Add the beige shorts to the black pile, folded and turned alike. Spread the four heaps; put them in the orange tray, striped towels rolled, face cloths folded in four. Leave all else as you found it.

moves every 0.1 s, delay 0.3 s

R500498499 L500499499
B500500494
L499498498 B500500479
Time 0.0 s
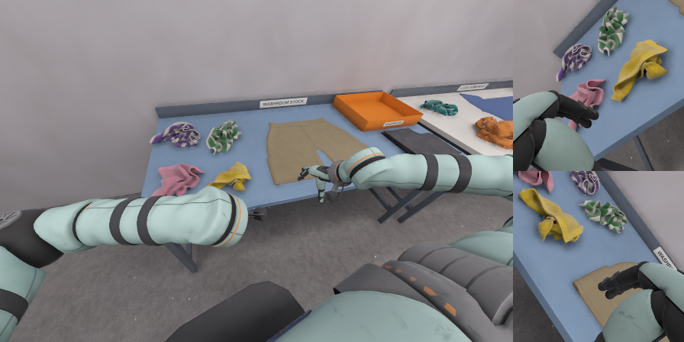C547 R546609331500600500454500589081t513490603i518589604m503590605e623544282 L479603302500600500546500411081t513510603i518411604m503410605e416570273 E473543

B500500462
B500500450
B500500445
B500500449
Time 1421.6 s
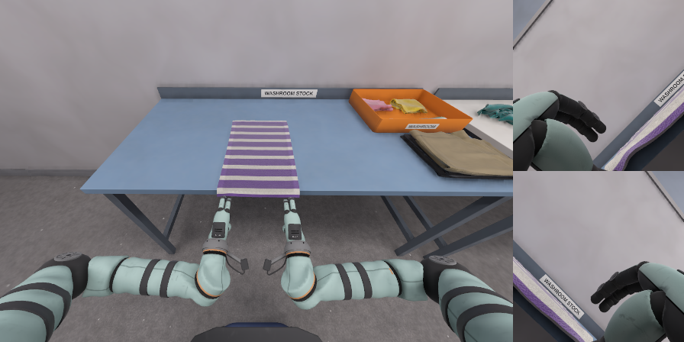C547 R523622320502554584501416554045t512510604i518568605m504568605e595603268 L477623321501554584499584446044t513489604i517433605m503433606e402601269 E500534

hold
B501500500
B509500500
L500499499 B522499500
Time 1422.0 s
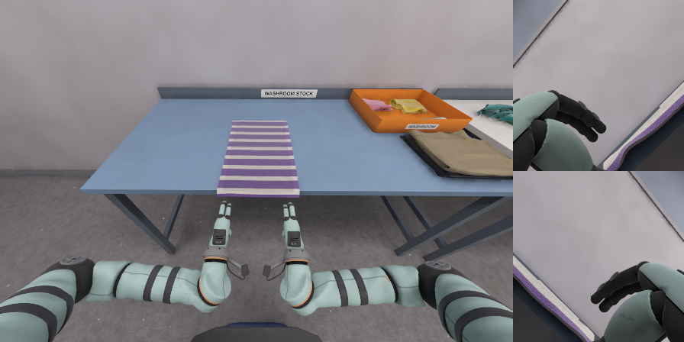C547 R523624318502550587501413550045t512510604i518568605m504568605e594606266 L477624319501550586499587450044t513489604i517433605m503433606e403603268 E500534

B532498500
B532498499
B522499499
hold
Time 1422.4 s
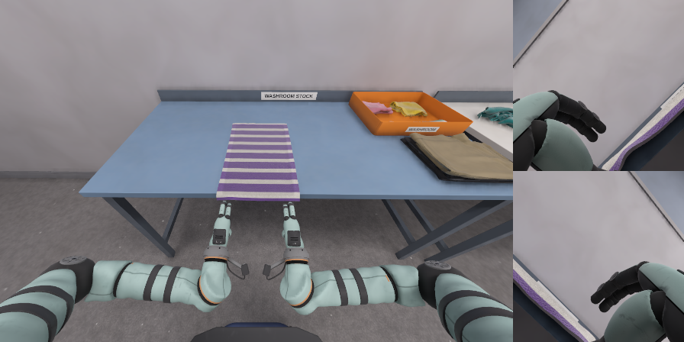C546 R523624320502549587501413549045t512510604i518568605m504568605e594606267 L477624321502550587499587450044t513489604i517433605m503433606e404604268 E500534

hold
hold
hold
hold
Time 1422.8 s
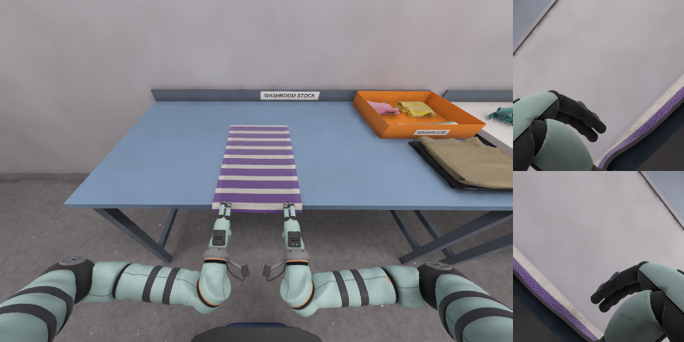C547 R523624317502550586502414550045t512510604i518568605m504568605e594605264 L477624318502551586499586449044t513489604i517433605m503433606e403603266 E500534

hold
hold
hold
hold
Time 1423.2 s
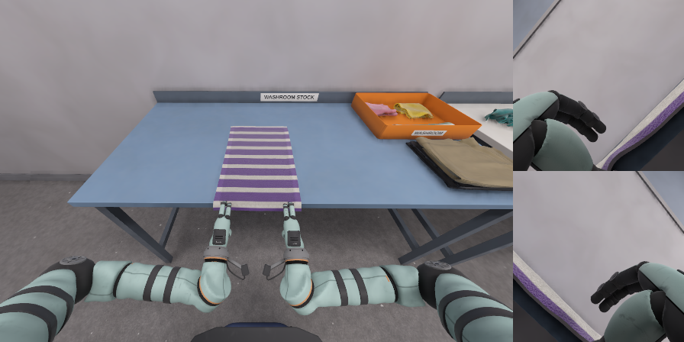C547 R523625319502550587501413550045t512510604i518568605m504568605e594605266 L477625319501550586499586450044t513489604i517433605m503433606e403603267 E500534

hold
R500500503 L500499502501500500500
R500500506501500500500 L500499504
R499500506502500500500 L499499505502500500500
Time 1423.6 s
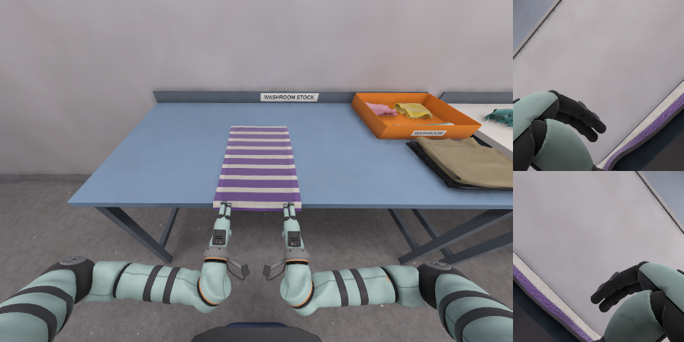C547 R523624319502550587501413550045t512510604i518568605m504568605e594606267 L477624319501550586499586450044t513489604i517433605m503433606e403604268 E500534

R499501505 L499500505
R500501505502499500500 L499500504501500500500
R500500506 L500499505502500500500
R500499507 L500499506
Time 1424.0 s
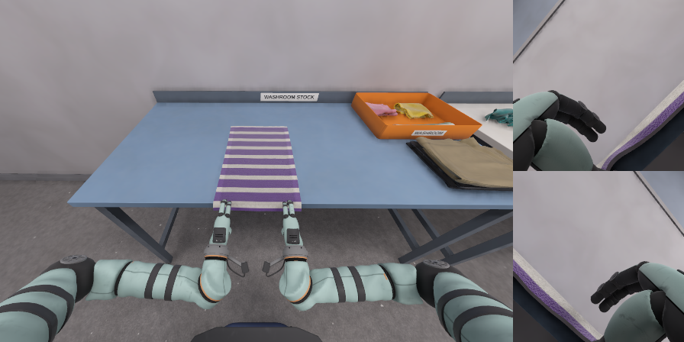C547 R522625321502548587502413548045t512510604i518568605m504568605e594605267 L476625321501548588499588452044t513489604i517433605m503433606e404603268 E500534

R500499507 L500498506
R500499506 L500498506
R500498506 L500499506
R500498506 L500499506
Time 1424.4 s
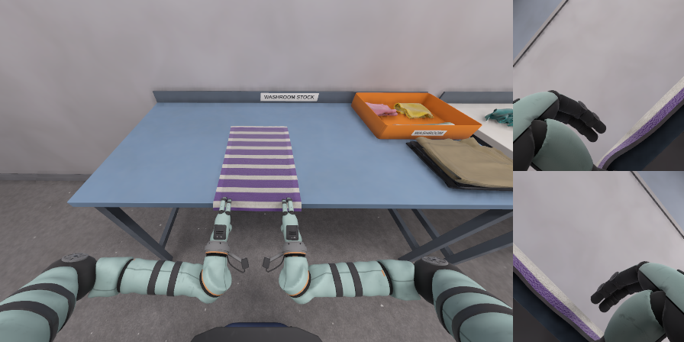C547 R522626324501547588501412547045t512510604i518568605m504568605e593605268 L476625324501547588499588453044t513489604i517433605m503433606e404603269 E500534

R500499506 L500498506
hold
R500498500
hold
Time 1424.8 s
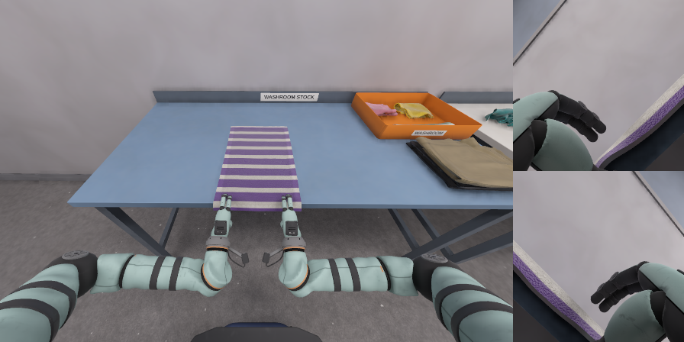C547 R522626327501547588501412547045t512510604i518568605m504568605e593604269 L476625327501547588499588453044t513489604i517433605m503433606e405602270 E500534

hold
Rt500503500i500497500m500497500 Lt500497500i500503500m500503500
R500499498t500506500i500495500m500495500 Lt500495500i500505500m500505500
Ri500495500m500495500 L500499498m500505500
R500498498t500505500i500495500m500495500 Lt500495500i500505500m500506500
R500498498t500504500i500495500m500495500 L500498498t500496500i500505500m500506500
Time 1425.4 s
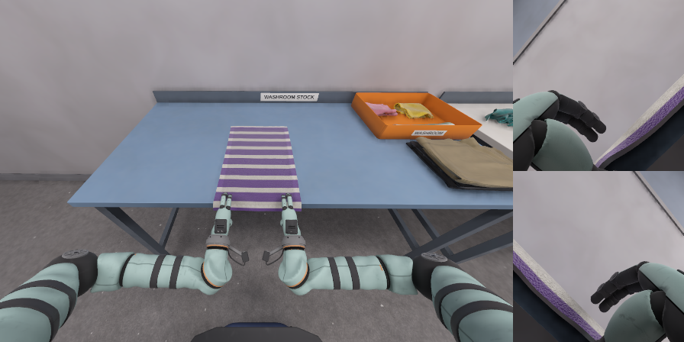C547 R522626328501547588501412547044t513511604i518567605m504568605e593604270 L476625328502547588499588453043t513489604i517433605m503433606e405602271 E500534

R500499498t500503500i500495500m500495500 L500498498t500496500i500505500m500506500
R500499498t500503500i500495500m500495500e499498503 L500499498t500496500i500505500m500506500
R500498498t500503500i500495500m500495500 L500499497t500496500i500505500m500506500
R500498498t500504500i500495500m500495500 Lt500496500i500505500m500506500
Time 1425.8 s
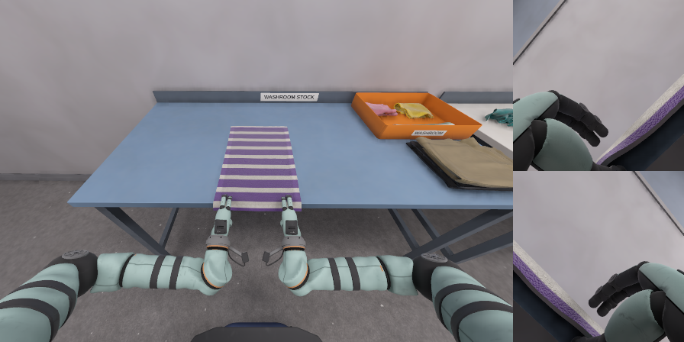C547 R522626327501547588501412547032t513517604i518561605m504561605e593604270 L476625327502547588499588453031t513484604i517439605m503440606e405602270 E500534

R500499498i500495500m500495500 L500498498t499496500i500505500m500506500
R500499498t500504500i500494500m500495500 L500498498t499496500i500505500m500506500
R500498498t500504500i500494500m500495500 L500498498t500496500i500505500m500506500
R500498497i500494500m500494500 L500499498t500496500i500505500m500506499
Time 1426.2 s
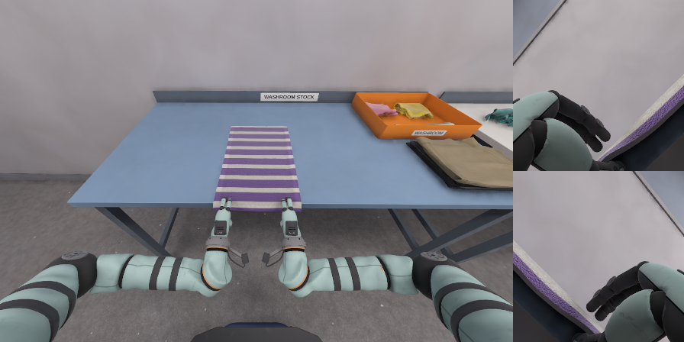C547 R522626327501547588501412547023t513520604i518555605m504555605e593603270 L476625327501547588499588453021t513479604i517445605m503447606e404602270 E500534

Rt500504500i500493499m500494499 L500499498t500495500i500505500m500506499e501498503
R500499498t500504500i500493499m500494499 L500499498t500495500i500505500m500506500
Rt500504500i500493499m500494499 L500499498t500495500i500506500m500506500
Rt500504500i500494499m500495500 Lt500495500i500506499m500507499
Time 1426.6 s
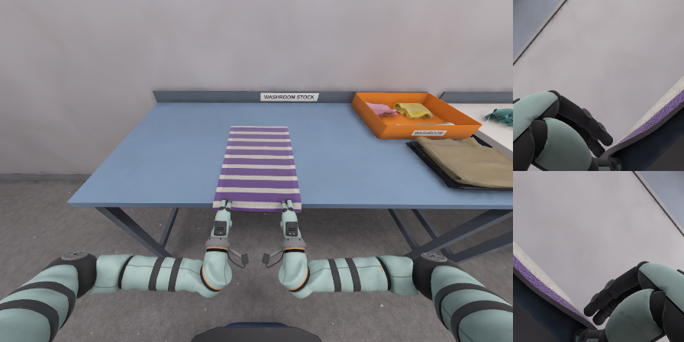C547 R522625326501547588501412547013t513524604i518550606m504550606e593604270 L476625326501547588499588453010t513475604i517451605m503454606e404602270 E500534

Rt500504500i500495499m500495500 Lt500494500i500507499m500501499
Rt500505500i500495499m500495500 Lt500495499m500502498
Rt500506500m500495500 Lt502482494i499512495m501508496
Lt504468485i498521490m502515493
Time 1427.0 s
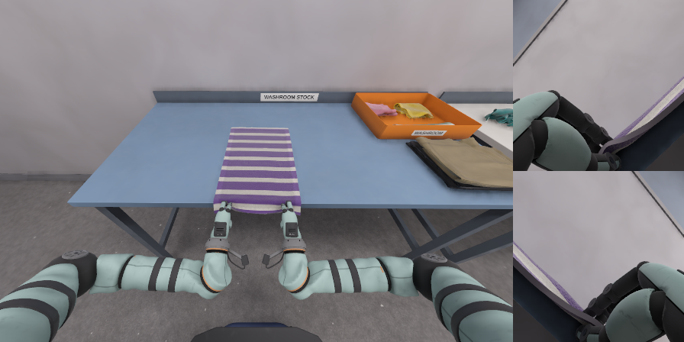C547 R522626326501547588501412547003t513528604i518543605m504544605e593604270 L476625326502547588499588453003t513472605i517455606m503458607e404602270 E500534

Rt501518494i498489496m500494497 Lt506459475i497527483m503518490
Rt504533484i496480489m501488493
Rt506542475i495473483m501485490 Lt506459475m502515490
hold
